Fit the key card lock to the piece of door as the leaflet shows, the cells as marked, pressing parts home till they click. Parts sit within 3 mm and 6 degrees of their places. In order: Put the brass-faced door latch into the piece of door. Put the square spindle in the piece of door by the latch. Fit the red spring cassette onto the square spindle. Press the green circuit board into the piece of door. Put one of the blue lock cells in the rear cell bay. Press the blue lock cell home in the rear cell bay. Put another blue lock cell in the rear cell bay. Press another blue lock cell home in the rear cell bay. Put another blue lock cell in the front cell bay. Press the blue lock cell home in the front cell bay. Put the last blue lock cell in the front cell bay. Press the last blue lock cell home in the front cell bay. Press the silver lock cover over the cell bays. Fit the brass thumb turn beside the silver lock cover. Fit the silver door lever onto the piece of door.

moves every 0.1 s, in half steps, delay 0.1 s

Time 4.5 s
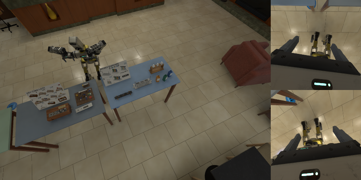C561 R256849564500600500402500482110e195819592 L339856567500600500402500481110e376822625

hold
R500496500 L500496500
R500486500e500488500 L500486500e500486500
R500474500e500472500 L500474500e500472500
R500464500e500462500 L500464500e500462500
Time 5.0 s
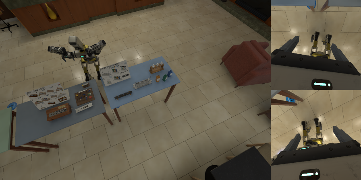C561 R256846564500600500402500482110e195816593 L339853567500600500402500481110e376819625

R500454500e502458499 L500454500e500458500
R500446500e504456501 L500446500e497456499
R500452500e502458499 L500452500e497458499
R500460500e500460500 L500460500e500460500
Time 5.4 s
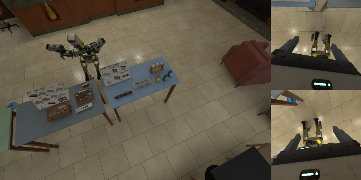C561 R256835564500600500402500481110e195807593 L339842567500600500402500481110e375809625

R500462500e500460500 L500460500e500460500
R500462500e498460501 L500462500e500460500
R500460500e500460500 L500462500e500460500
R500460500e500460500 L500460500e500460500
